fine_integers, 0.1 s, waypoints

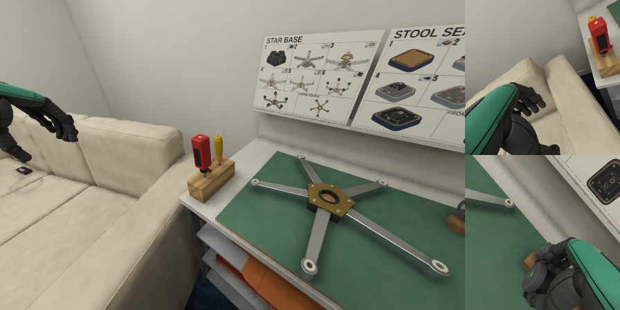R 394 -619 125, -7 3 -100, 94 -33 -8, 41, tips 17 18 124, 20 75 125, 3 73 125, -12 74 122, -28 71 109. L 461 364 283, -1 0 -100, -98 20 1, 62, tips 15 -8 124, 21 -85 126, 4 -85 125, -12 -86 122, -27 -88 109. Base. Head 0 20. Camera 193 0 432, 84 0 -54, 0 -100 0
39408,-61939,12533,-25133,-17731,600,4102,1683,1819,12435,2018,7503,12533,343,7339,12499,-1230,7388,12170,-2781,7104,10931,46133,36427,28316,19805,-24256,-34,6188,1514,-824,12440,2106,-8530,12554,388,-8494,12530,-1199,-8550,12167,-2748,-8793,10912,0,0,0,15,3519

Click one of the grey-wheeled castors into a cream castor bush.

38782,-57081,12524,-23925,-19177,702,2613,1909,6375,10639,1993,4892,11824,425,6139,12150,-1157,6787,12066,-2773,7090,10930,46072,36520,28261,19807,-24269,-71,6156,1461,-766,12439,2109,-8501,12555,388,-8479,12528,-1195,-8566,12168,-2742,-8721,10916,-1,6,5,91,3505
